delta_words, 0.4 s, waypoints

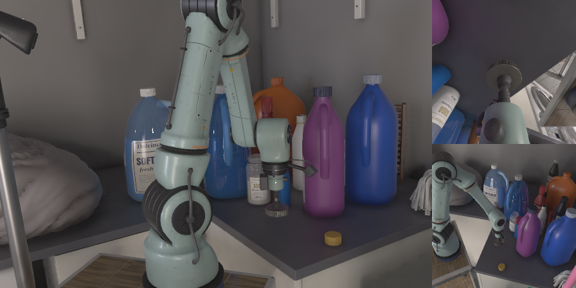R 131 438 1062, 0 100 0, -15 0 -99, 0. Camera 496, -2 23 97, 100 7 0

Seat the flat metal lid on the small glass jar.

R left 60 up 119 away 74 tipaway 16 ccw 16 tipright 13
